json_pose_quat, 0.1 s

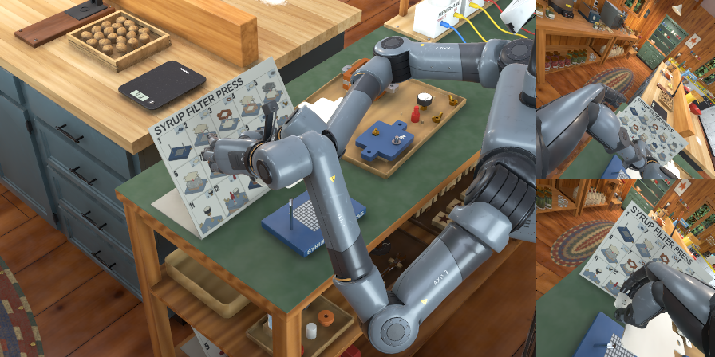R 606 33 172, 1 -1 -100, 91 -41 1, 28, tips 17 26 124, 26 70 125, 6 70 125, -13 37 59. L 576 217 431, 18 -90 -39, -92 -30 26, 96, tips 17 13 122, 29 -106 123, 6 -107 125, -18 -107 121. Base. Camera 111 1253 1294, 28 -71 -65, -94 -35 -3
{"right": {"position": [0.606, 0.033, 0.172], "rotation": [0.006, 0.839, 0.543, 0.003], "gripper": 0.028, "thumb": [0.017, 0.026, 0.124], "index": [0.026, 0.070, 0.125], "middle": [0.006, 0.070, 0.125], "ring": [-0.013, 0.037, 0.059]}, "left": {"position": [0.576, 0.217, 0.431], "rotation": [0.409, 0.714, -0.430, 0.373], "gripper": 0.096, "thumb": [0.017, 0.013, 0.122], "index": [0.029, -0.106, 0.123], "middle": [0.006, -0.107, 0.125], "ring": [-0.018, -0.107, 0.121]}, "base": [0.000, 0.000, 0.000]}

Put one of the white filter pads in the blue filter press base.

{"right": {"position": [0.608, 0.044, 0.168], "rotation": [0.003, 0.851, 0.525, -0.002], "gripper": 0.013, "thumb": [0.020, 0.052, 0.115], "index": [0.025, 0.057, 0.122], "middle": [0.006, 0.056, 0.120]}, "left": {"position": [0.576, 0.216, 0.431]}}
